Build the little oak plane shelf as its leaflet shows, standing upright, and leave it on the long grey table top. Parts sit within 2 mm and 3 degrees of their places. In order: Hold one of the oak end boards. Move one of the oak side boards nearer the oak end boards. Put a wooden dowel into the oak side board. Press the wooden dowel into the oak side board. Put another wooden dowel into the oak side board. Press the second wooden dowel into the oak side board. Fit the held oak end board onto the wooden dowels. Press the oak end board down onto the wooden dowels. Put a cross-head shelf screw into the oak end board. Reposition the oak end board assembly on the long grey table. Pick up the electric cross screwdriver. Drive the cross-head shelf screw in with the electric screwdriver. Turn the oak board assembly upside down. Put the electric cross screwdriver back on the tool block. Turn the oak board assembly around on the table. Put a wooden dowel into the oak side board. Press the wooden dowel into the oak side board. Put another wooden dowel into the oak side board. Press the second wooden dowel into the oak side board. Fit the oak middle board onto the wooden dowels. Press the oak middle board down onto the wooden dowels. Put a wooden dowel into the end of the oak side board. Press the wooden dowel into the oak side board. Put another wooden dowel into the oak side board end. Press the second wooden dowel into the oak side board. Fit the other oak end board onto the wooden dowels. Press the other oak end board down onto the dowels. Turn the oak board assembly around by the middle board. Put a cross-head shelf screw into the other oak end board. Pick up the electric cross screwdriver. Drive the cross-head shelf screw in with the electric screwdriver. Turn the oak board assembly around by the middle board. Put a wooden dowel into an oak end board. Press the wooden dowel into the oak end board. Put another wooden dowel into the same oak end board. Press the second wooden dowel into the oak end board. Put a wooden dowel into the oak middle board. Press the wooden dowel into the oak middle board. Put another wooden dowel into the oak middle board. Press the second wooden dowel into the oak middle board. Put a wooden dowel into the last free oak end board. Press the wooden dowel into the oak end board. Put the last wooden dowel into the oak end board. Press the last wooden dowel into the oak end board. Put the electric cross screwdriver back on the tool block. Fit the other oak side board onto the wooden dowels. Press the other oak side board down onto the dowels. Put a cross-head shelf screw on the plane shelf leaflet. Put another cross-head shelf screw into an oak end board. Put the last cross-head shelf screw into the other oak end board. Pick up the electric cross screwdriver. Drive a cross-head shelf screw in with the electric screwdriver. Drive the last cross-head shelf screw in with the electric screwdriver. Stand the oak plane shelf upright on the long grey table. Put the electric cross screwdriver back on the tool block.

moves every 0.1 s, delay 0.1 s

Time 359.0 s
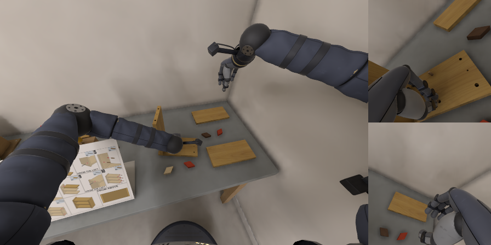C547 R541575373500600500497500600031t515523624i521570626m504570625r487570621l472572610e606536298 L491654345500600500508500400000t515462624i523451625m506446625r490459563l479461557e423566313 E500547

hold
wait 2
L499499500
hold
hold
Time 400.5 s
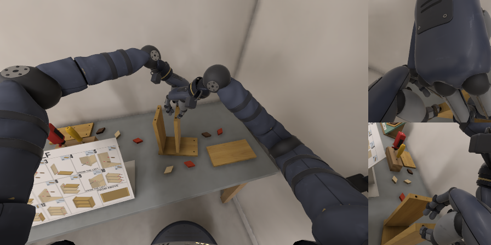C547 R491588344488599506413487548020t515529624i524564625m506565625r490540566l478539560e579589304 L497593366500600500401500488021t515471624i524436625m506435625r490460566l478461559e417540311 E500547

R491496503498483492500
R492499503498485493500
R494510502499489495500
R496519501499494497500
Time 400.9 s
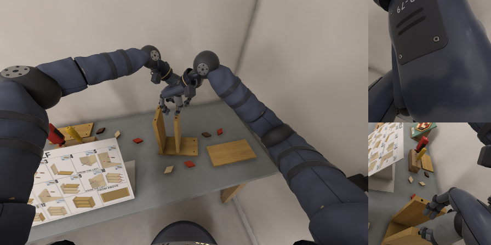C547 R487588345498600501404498526020t515529624i524564625m506565625r490540566l478539560e572582309 L497593366500600500401500488021t515471624i524436625m506435625r490460566l478461559e417540311 E500547

R499514500
R501504500500499500500
hold
hold
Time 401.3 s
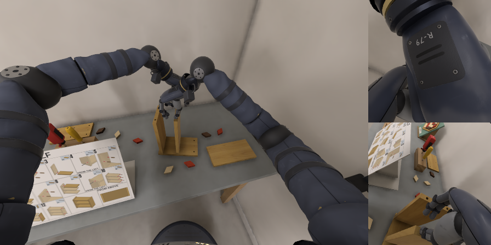C547 R487593345500600500402500522020t515529624i524564625m506565625r490540566l478539560e571583309 L497593366500600500401500488021t515471624i524436625m506435625r490460566l478461559e417540311 E500547

R499503500 L500503500
R500506501 L500506501
R500508501 L500508501
R500510501 L500509501
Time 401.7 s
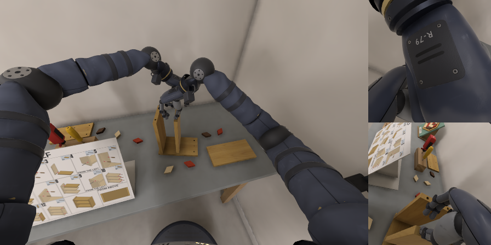C547 R487594346500600500403500522020t516529624i524564625m506565625r490540566l478539560e571584309 L497594367500600500401500488021t515471624i524436625m506435625r490460566l478461559e417540312 E500547

R500511502 L500511501
R500514503 L500513502
R500516503 L500515503
R500517504t500499500 L499517503
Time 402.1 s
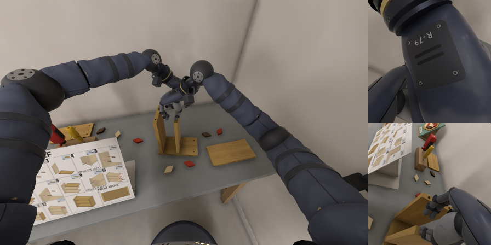C547 R487595346500600501402500522020t515529624i524564625m506565625r490540566l478539560e571585310 L497595368500600501401500488021t515471624i524436625m506435625r490460566l478461559e417542313 E500547

R500519504 L499519503
R500521505 L499520504
hold
Rt501499501 L500518505
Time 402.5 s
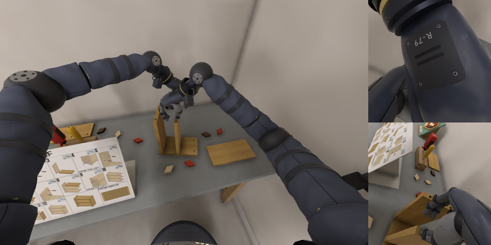C547 R487597347500600501403500522020t514529623i524564625m506565625r490540566l478539560e571585310 L497597368500600502401500488021t514471624i524436625m506435625r490460566l478461559e417543314 E500547

Rt501499502 Lt502500501
L499518505
R500519505 Lt503499501
hold
Rt502499501 Lt503499501
R500521506 L499520505
R500523506t502498501 L499523505
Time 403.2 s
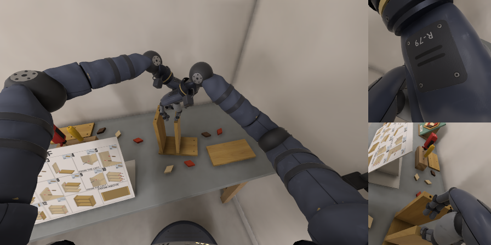C547 R487596347501600501403500522020t514529624i524564625m506565625r490540566l478539560e571585310 L497597369499600502401499488021t514471624i524436625m506435625r490460566l478461559e418543314 E500547

R501524506 L499524505
R501525506 L499525505t503499501
R500525507 L499525506
Rt502498502 L499525506
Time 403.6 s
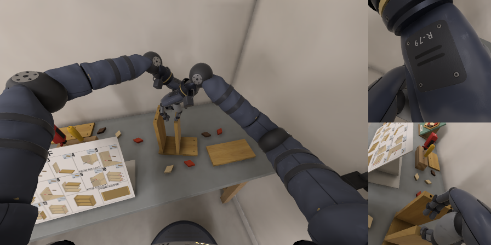C547 R487597348501600501403500522020t514529624i524564625m506565625r490540566l478539560e571586311 L497597369499600502401499488020t515471624i524436625m506435625r490460566l478461559e418543315 E500547

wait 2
Rt503499501
hold
R501522506 L499521505t502497500i500502500m500503500
R501509505 L499506504t501491498i500503499m500504499e497500499
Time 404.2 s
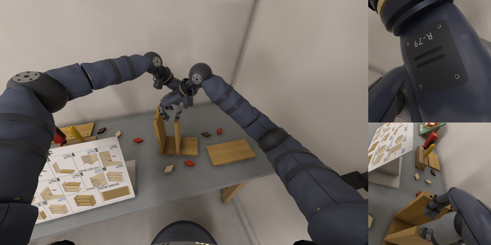C547 R487597348501600501403501522020t514529625i524564625m506565625r490540566l478539560e571585311 L497597369499600502401499488020t515471625i524436625m506435625r490460566l478461559e418543315 E500547

R503493504 L496489503t502481495i499508498m500508497r500500498l501500498e494492497
R515479501 L482476503t500499500i500501500m500501500r500499500l501500500e485487493
R529469497501501502500t499499499 L465469499500499499500m500498501r500500501l500500501
R538471498501504501500t498501499 L454476493500495499500t499511502
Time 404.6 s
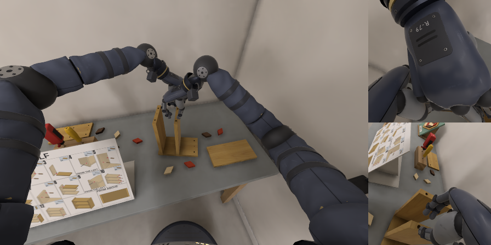C548 R492591345500600499403501523021t517528626i524564625m506565626r490540566l478539560e573583307 L491591367499600500401499488006t515462623i523440624m506440624r490460565l479461559e415539309 E500547

R540476506500508500500 L450485491500490499500t500504501
R534482517500512500500 L450495492500485500500e458490473
R526485525499516500500 L453501492500482500500
R523485527499517500500 L455503490499481500500
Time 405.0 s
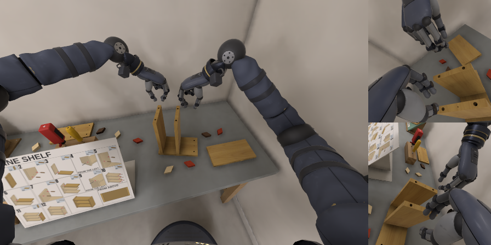C547 R507581351500600500407500536021t515529625i524564625m506565626r490540566l478539560e583579307 L470585364500600501404500470015t515468625i524438625m506438625r490460566l478461560e398536301 E500547

R522484525500517500500 L455501488499481500500
R522483523501518500500 L455501486500481500500e469497467
R522484524501518499500 L454501486500482501500e471497465
R522485525500517499500 L451502487500484501500e473502464
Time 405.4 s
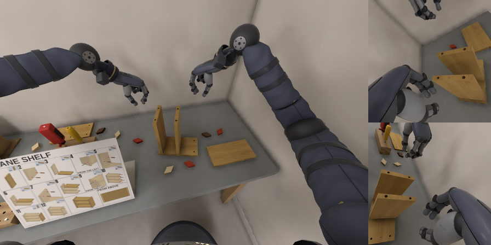C547 R517574362500600500420499560021t515529625i524564625m506565626r490540566l478539560e586573308 L450586359500600500417501444015t515468625i524438625m506438625r490460566l478461560e382535286 E500547

R522485526500517500500 L448503487500485500500e474507462
R522484526500518500500 L447504486500488500500e477510463
R522484525501518500500 L447504484499492500500
R522485524501517500500 L447505484499494500500
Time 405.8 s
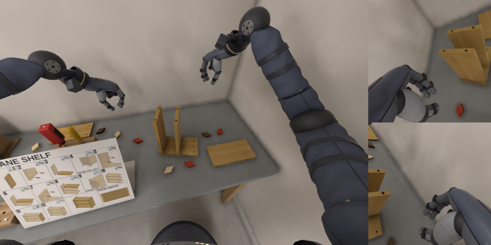C547 R527567373500600500439500579021t515529625i524564625m506565626r490540566l478539560e587566309 L427587352500600501430501428015t515468625i524438625m506438625r490460566l478461560e370537269 E500547

R522485525500517499500 L448505484500496501500
R522484525500517499500 L448505485500496501500
R521484524501517500500 L447505485499496500500
R518487521501515500500 L447505485499497500500
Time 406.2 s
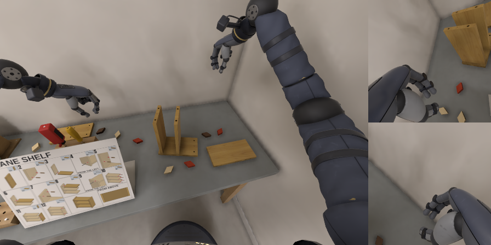C547 R537560384500600500462500592021t515529625i524564625m506565626r490540566l478539560e586559310 L403589346500600500436500423015t515468625i524438625m506438625r490460566l478461560e364544255 E500547

R514490517500512499500 L448504485500497501500
R509494510500507499500 L448504484500496501500
R503498503501502500500 L448505484500496500500
L448505484500496500500
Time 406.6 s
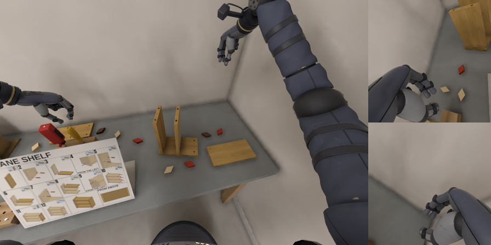C547 R542556390500600500476500597021t515529625i524564625m506565626r490540566l478539560e583553312 L380591338500600500440500420015t515468625i524438625m506438625r490460566l478461560e361550244 E500547

L448504485500496500500
L448504485500496500500
L447505485499496501500
L447505485499496501500
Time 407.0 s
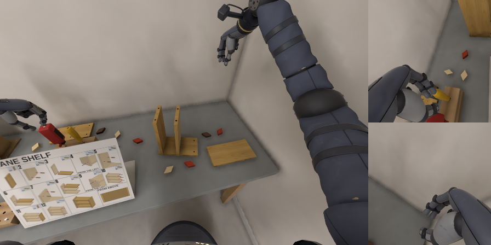C547 R542556390500600500476500597021t515529625i524564625m506565626r490540566l478539560e583553312 L356593332501600501445501416015t515468625i524438625m506438625r490460566l478461560e361552238 E500547

L448505484500496501500
L449506483500496500500
L450508481500495500500
L457515475500493501500
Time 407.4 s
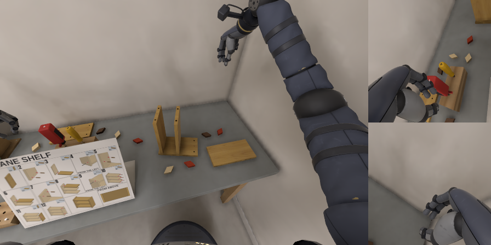C547 R542556390500600500476500597021t515529625i524564625m506565626r490540566l478539560e584553312 L333596324501600500450501413015t515468625i524438625m506438625r490460566l478461560e361552239 E500547

L466522467500490501500
L479528461500488501500
L491533458500487500500e503522456
L498535457500487500500e507528451
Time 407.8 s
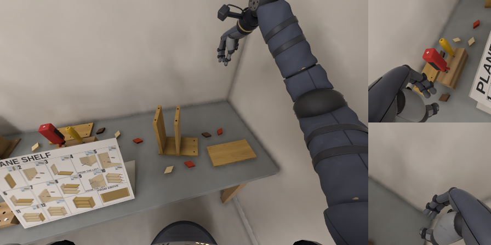C547 R542556390500600500476500597021t515529625i524564625m506565626r490540566l478539560e584553311 L320606309500600500465500406015t515468625i524438625m506438625r490460566l478461560e361554232 E500547

L502536459500487500500e510525453
L503536459499486500500
L503536459500486500500
L502535459500487500500
